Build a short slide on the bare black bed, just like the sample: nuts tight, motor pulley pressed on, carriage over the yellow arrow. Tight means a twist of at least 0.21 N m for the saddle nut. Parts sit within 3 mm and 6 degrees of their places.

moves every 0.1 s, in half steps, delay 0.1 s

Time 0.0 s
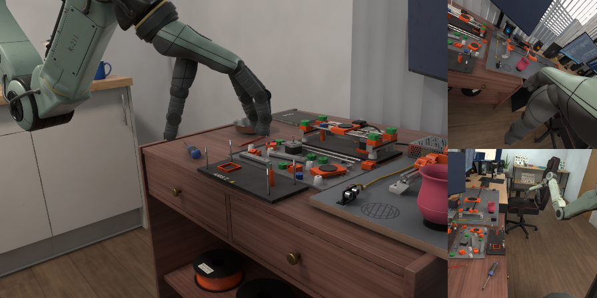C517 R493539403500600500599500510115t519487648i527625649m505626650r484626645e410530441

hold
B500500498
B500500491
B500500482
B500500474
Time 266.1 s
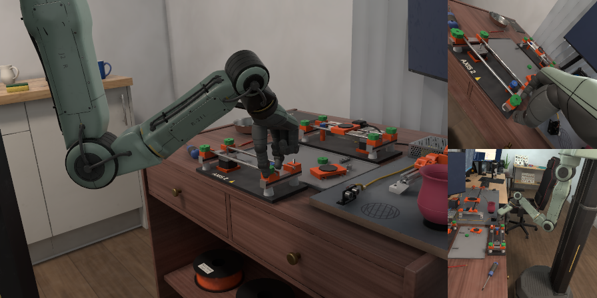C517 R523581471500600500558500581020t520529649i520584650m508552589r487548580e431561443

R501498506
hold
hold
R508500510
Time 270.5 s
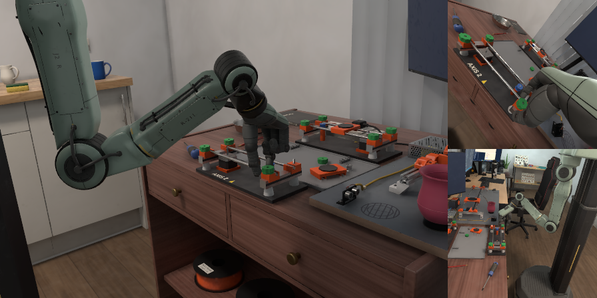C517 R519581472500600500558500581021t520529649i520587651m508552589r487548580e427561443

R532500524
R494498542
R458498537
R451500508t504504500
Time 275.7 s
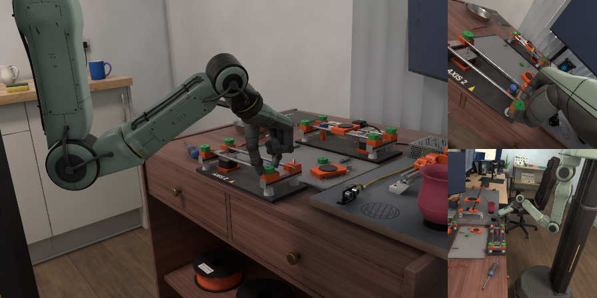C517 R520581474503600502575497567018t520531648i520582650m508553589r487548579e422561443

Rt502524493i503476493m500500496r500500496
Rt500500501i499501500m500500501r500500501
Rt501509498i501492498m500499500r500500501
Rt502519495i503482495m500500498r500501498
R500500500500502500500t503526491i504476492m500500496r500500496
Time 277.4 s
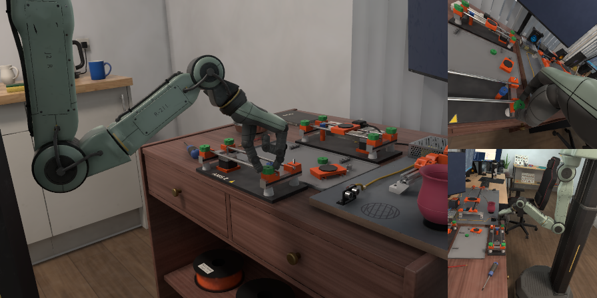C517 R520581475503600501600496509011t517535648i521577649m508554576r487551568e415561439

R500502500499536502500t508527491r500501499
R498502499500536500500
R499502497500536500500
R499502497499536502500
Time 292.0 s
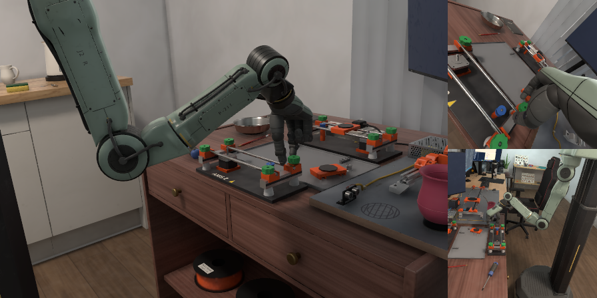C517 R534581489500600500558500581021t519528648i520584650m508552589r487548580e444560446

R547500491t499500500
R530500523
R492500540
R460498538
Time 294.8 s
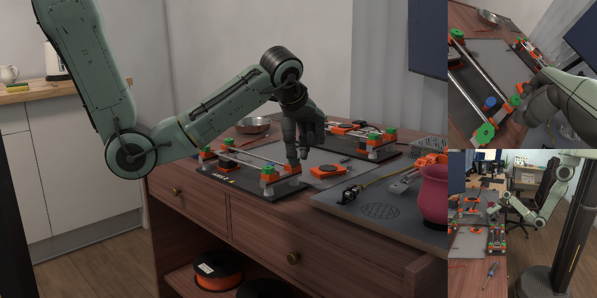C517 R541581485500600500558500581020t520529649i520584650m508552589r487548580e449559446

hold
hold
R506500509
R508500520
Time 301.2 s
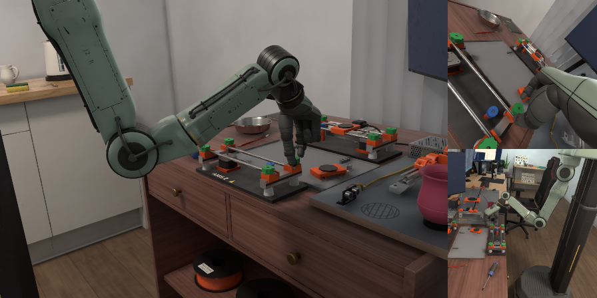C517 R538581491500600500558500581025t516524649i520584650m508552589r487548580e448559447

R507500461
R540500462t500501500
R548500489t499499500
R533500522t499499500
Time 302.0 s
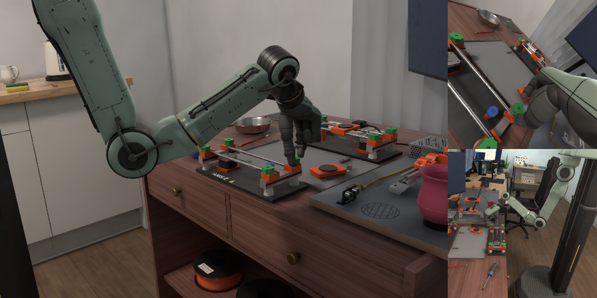C517 R538581491500600500558500581026t516523649i520584650m508552589r487548580e448559447

R508502460
R540502459t501501500
R542500480t499500500
R524500504t499499500
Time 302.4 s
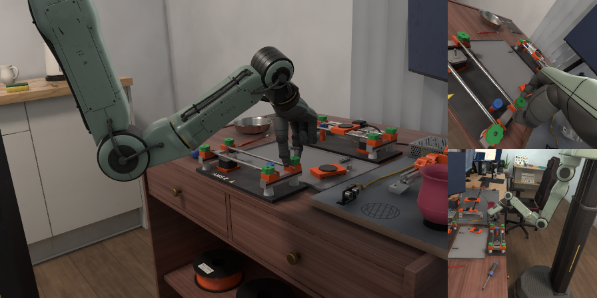C517 R538581485500600500558500581021t520529648i520587650m508552589r487548580e447559446

R508498510
hold
hold
hold
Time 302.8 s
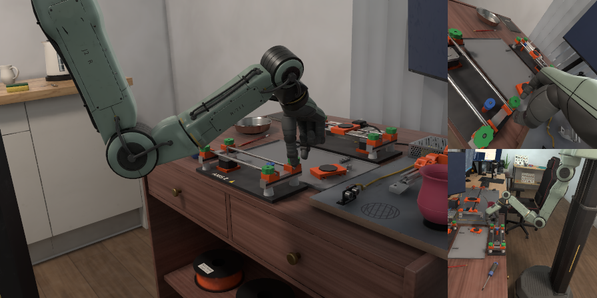C517 R541581485500600500558500581021t519528648i520584650m508552589r487548580e450559446

R508500510
R507500522
R483500532
R459500532
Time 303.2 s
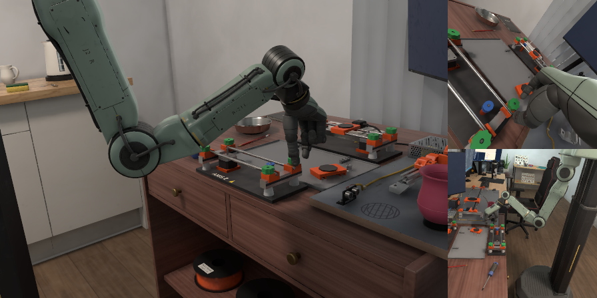C517 R542581487500600500558500581021t519528648i520584650m508552589r487548580e451558447

R453500509t504504500
R467500478
R505500460
R541500460
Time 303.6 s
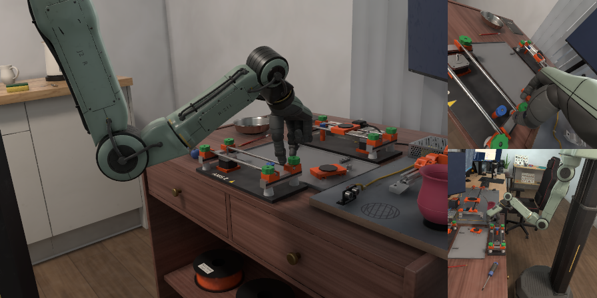C517 R534581489500600500558500581021t520528649i520584650m508552589r487548580e443560446

R550500490
R532502524t499500500
R492500540
R460498538
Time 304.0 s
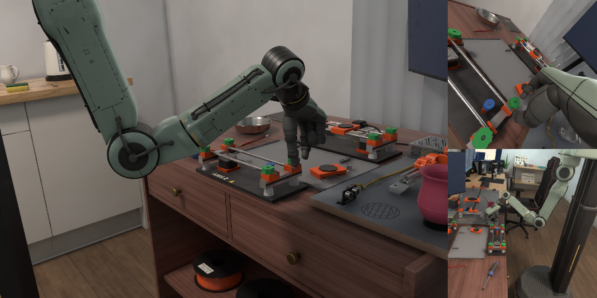C517 R542581487499600500558500581020t520529649i520584650m508552589r487548580e450558447

R453498509t504503500
R467498478t506506500
R505500460t502502500
R540502462
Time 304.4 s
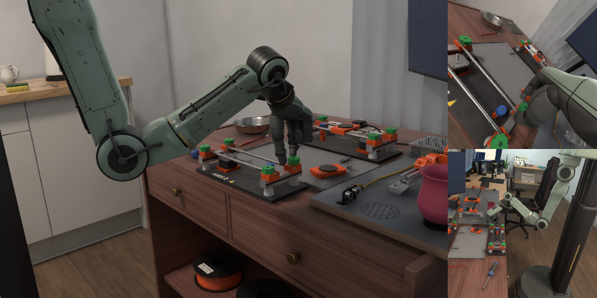C517 R534581489500600500558500581020t519528649i520584650m508552589r487548580e444560446

R550502490t499499500
R533500522
R492498540
R459498540
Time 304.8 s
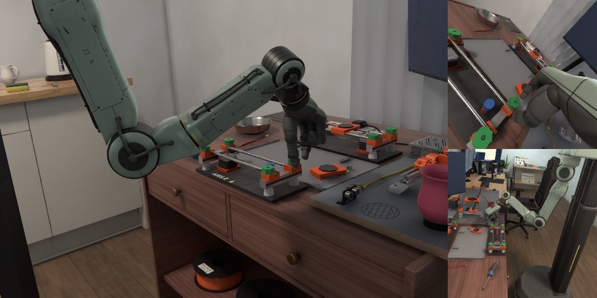C517 R542581487499600500558500581020t520529649i520584650m508552589r487548580e450558447

R452500511
R467500478t505506499
R506500458t502502500
R541500460t500501500
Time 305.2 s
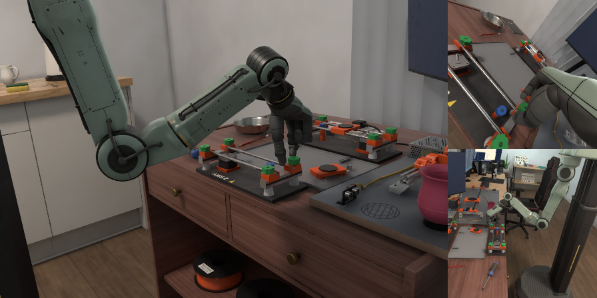C517 R534581489500600500558500581021t519528649i520584650m508552589r487548580e444560446

R550500490
R532502524
R492500540
R458498537
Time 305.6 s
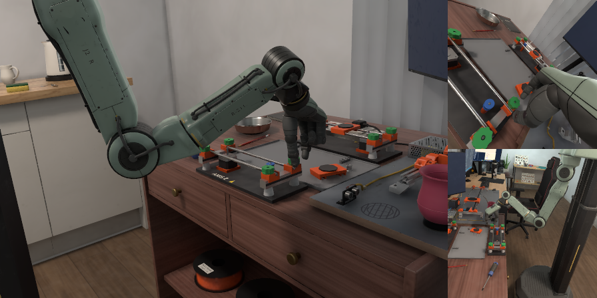C517 R542581487499600500558500581020t520529649i520584650m508552589r487548580e450558447

R452498511
R469498479t505506499
R506500458t502502500
R541502460t501500500
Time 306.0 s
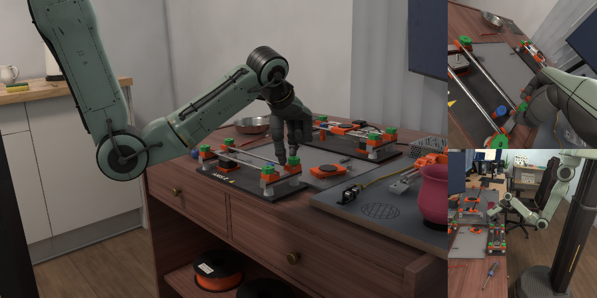C517 R534581489500600500558500581020t519528649i520584650m508552589r487548580e444560446

R547502491t499499500
R532500524
R494498542
R460498538
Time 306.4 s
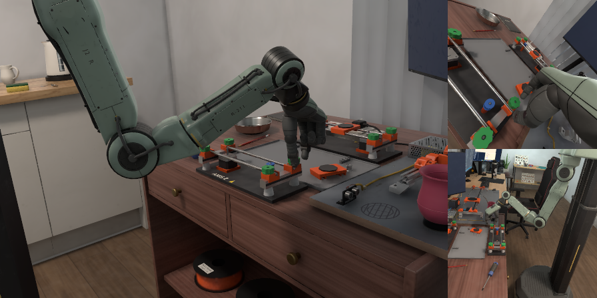C517 R542581487499600500558500581021t520528649i520584650m508552589r487548580e450558447

R450500510
R467500478t505506500
R507500461t502502500
R540500462t501501500
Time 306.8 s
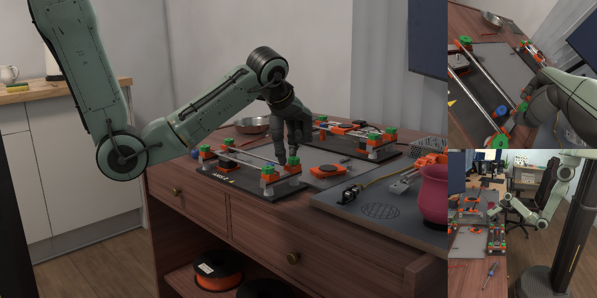C517 R534581489500600500558500581021t519528649i520584650m508552589r487548580e443560446

R548500489
R533502522
R492500540
R459498540
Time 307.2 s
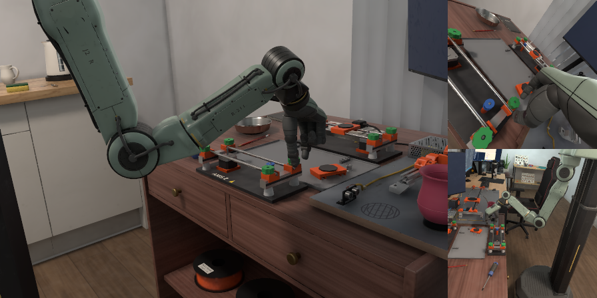C517 R542581487499600500558500581020t520529649i520584650m508552589r487548580e450558447

R452498511t503503500
R467498478t504506500
R506500458t501502500
R541502460
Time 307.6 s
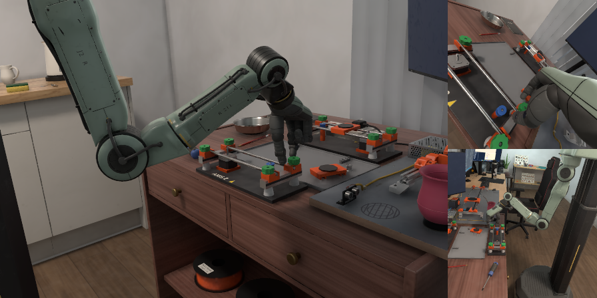C517 R534581489500600500558500581020t519529649i520584650m508552589r487548580e444560446

R549502492
R532500524
R492498540
R458498537
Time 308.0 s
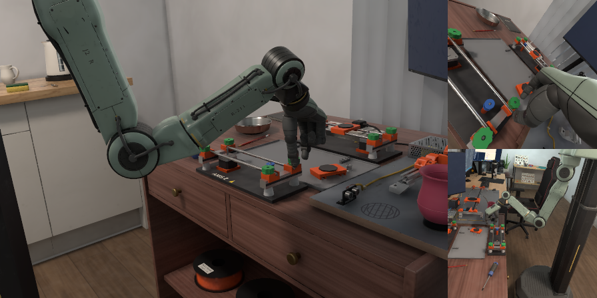C517 R542581487499600500558500581020t520529649i520584650m508552589r487548580e450558447

R450500510
R469500479
R508500460
R540500459
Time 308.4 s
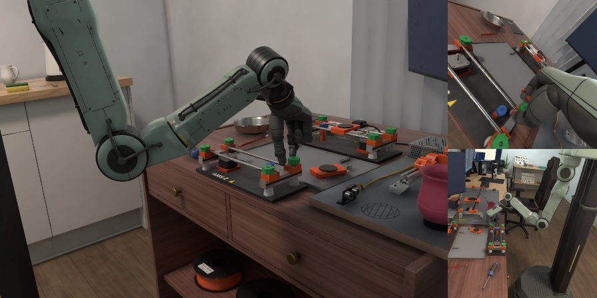C517 R534581489500600500558500581020t520529649i520584650m508552589r487548580e444560446

R541500482
R524500504
R508500510
hold
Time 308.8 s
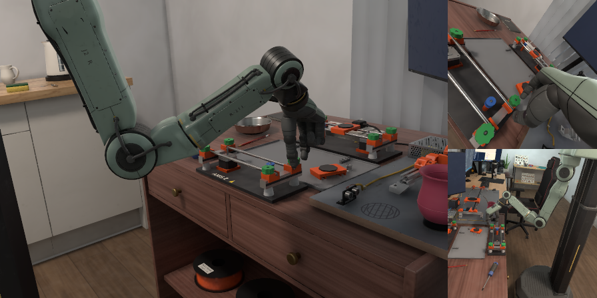C517 R541581485500600500558500581020t520529649i520584650m508552589r487548580e449559446

hold
hold
R508500510
R507498522
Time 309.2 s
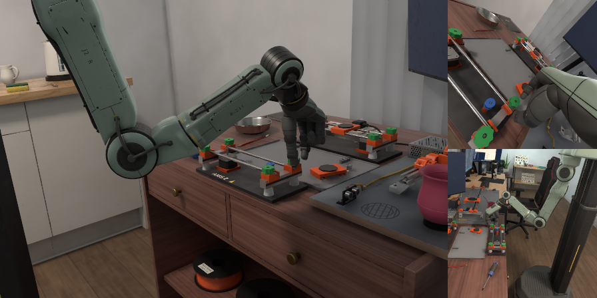C517 R541581485500600500558500581020t520529649i520584650m508552589r487548580e449559446

R483498532
R459500532
R453500509
R467500478t504506499
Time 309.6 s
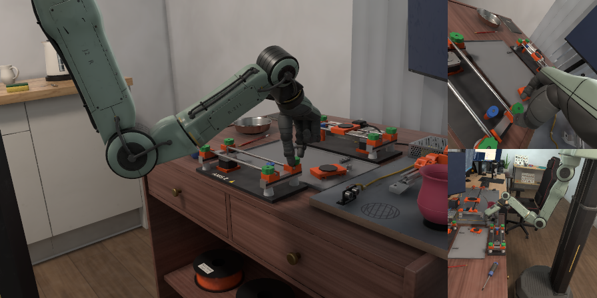C517 R538581491500600500558500581025t516524649i520584650m508552589r487548580e447559447

R505500460t501502500
R540502462
R550500490t499499500
R533500522
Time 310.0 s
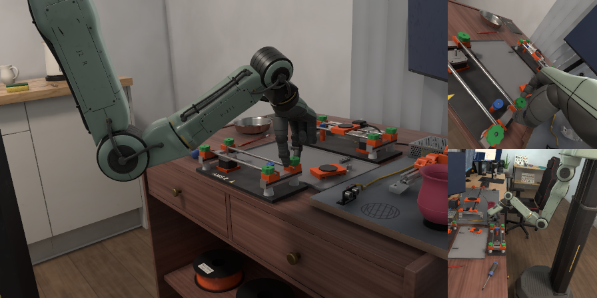C517 R538581485500600500558500581021t520529649i520587650m508552589r487548580e446559446

R492500540
R459498540
R452498511t505503500
R468500476t505506500
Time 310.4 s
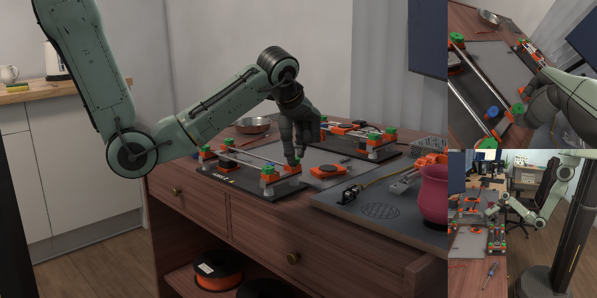C517 R538581491500600500558500581026t515523649i520584650m508552589r487548580e447559447

R506502458
R540500459t500501500
R541500482t499500500
R524500504
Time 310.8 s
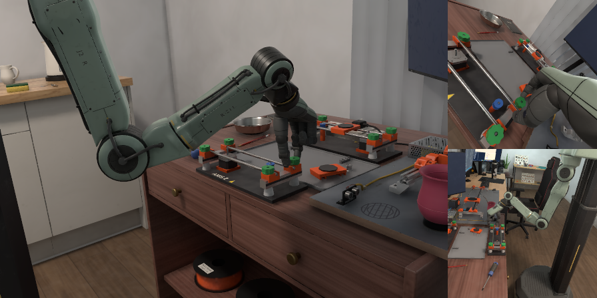C517 R538581485500600500558500581022t520529649i520587650m508552589r487548580e447559446

R508498510
hold
hold
R503502499500502500500
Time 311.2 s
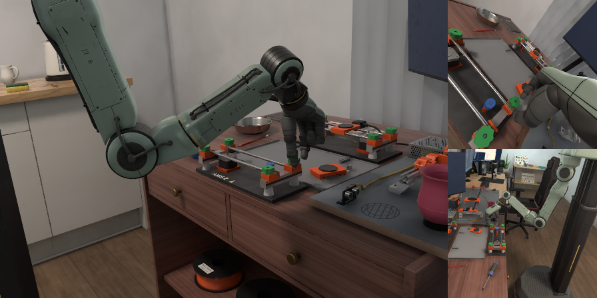C517 R541581485500600500558500581020t519529649i520584650m508552589r487548580e450559446

hold
R499500502
R496498502500498500500i500499500
R494500506499490502500t500503499i500497499r500500499
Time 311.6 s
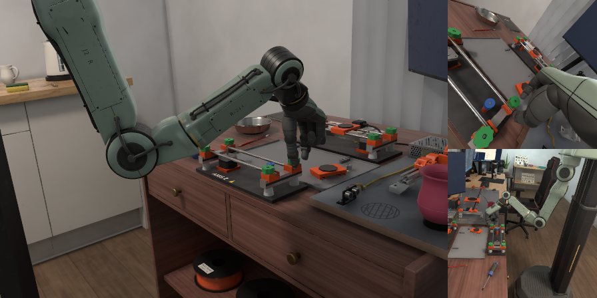C517 R541581485500600500559500581020t519529649i520584650m508552589r487548580e449559446

R489500509497482501500t500501500i500499500r500500499
R488500511497480501500t500503500i500498500
R488500511496482502500t500505499i500495499m500500497r500500497
R491500506t500499500i500500501m499500500r500500501
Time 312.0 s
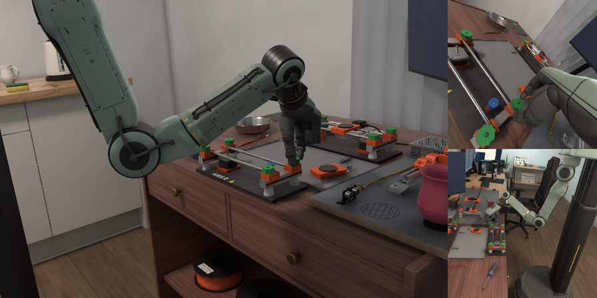C517 R539581487500600498550502587018t519531649i520583650m508552589r487548579e451558447

Ri500501500m500500501r500500501
Rt501497501
Rt500501500i500498500m500500501
R500500500500498500500t500505500i500496500
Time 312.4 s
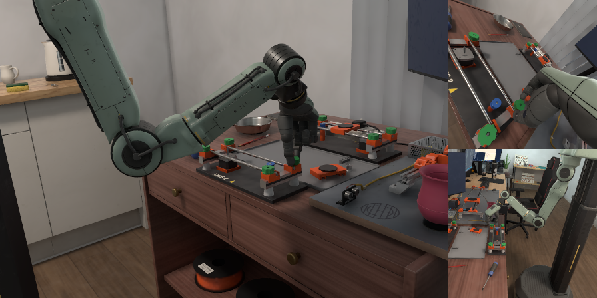C517 R538581488499600497546503589018t520530649i520582650m508552590r487548580e451558447

Rt500506500
Ri500495500
Rt500501500i499500500
Rt501510497i502491497m500500498r500500499
Rt502520494i503481494m500499496r500500496
Rt503528490i505474490
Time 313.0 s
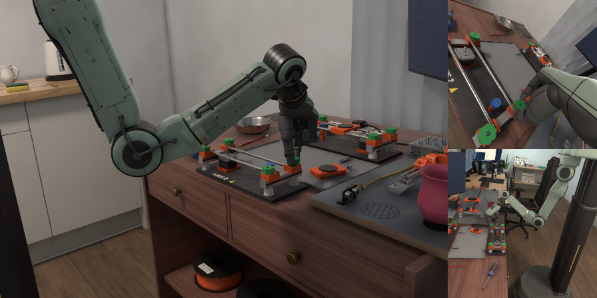C517 R537581488499600497545503589013t520534649i520579650m508552589r487548579e452558447

R500498500500504500500i504475491m500500496r500500496
R500498500500516500500i504475491m500500496r500500497
R500498500500528500500m500500496r500500497
R500498500500532500500m500500496r500500497
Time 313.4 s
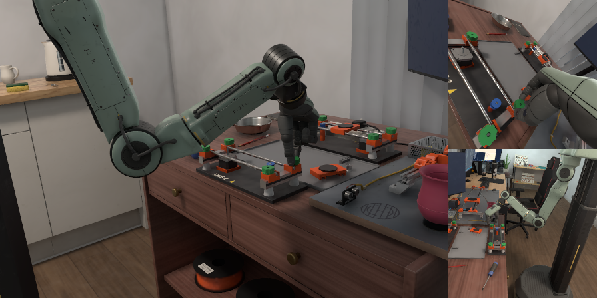C517 R538581488498600497550503587010t519535648i522577649m508552584r487549575e450558447

R500498500501534498500t504526491m500500496r500501497
R500498500501534498500
R500498500500534500500m500500497r500501497
R500498500500534500500
